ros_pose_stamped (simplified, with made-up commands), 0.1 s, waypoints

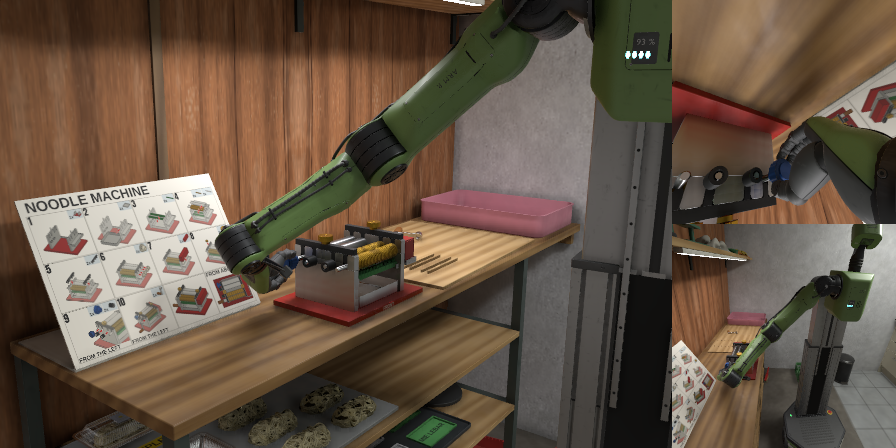R 79 -648 104, -99 -6 8, -4 -53 -85, 27, tips 14 26 124, 24 67 125, 7 69 124, -10 43 56. Base. Camera 1084 137 469, -81 -54 -22, -55 83 0
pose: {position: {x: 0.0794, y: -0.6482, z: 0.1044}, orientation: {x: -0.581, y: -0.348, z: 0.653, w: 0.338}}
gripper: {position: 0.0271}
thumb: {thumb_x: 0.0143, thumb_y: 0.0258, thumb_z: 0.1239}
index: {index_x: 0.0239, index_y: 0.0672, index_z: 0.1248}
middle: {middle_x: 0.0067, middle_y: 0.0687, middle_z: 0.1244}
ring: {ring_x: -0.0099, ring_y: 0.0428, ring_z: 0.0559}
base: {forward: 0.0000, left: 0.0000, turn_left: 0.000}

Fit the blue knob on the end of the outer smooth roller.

pose: {position: {x: 0.0732, y: -0.6477, z: 0.1042}, orientation: {x: -0.581, y: -0.346, z: 0.655, w: 0.338}}
gripper: {position: 0.0123}
thumb: {thumb_x: 0.0183, thumb_y: 0.0588, thumb_z: 0.1109}
index: {index_x: 0.0215, index_y: 0.0508, index_z: 0.1199}
middle: {middle_x: 0.0056, middle_y: 0.0520, middle_z: 0.1179}
ring: {ring_x: -0.0099, ring_y: 0.0420, ring_z: 0.0566}
base: {forward: -0.0001, left: 0.0000, turn_left: 0.000}
